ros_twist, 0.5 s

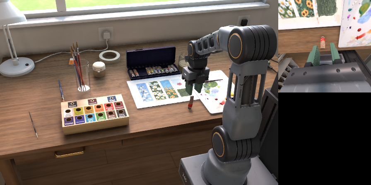R 37 -346 96, -1 4 -100, -99 -11 0, 32. Base. Camera 525 496 794, -23 -76 -61, -96 27 3

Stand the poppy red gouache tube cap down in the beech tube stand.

twist: {linear: {x: 0.013, y: 0.013, z: -0.002}, angular: {x: -0.05, y: 0.00, z: 0.15}}
gripper: {position: 0.032}
cmd_vel: {linear: {x: 0.000, y: 0.000}, angular: {z: 0.000}}
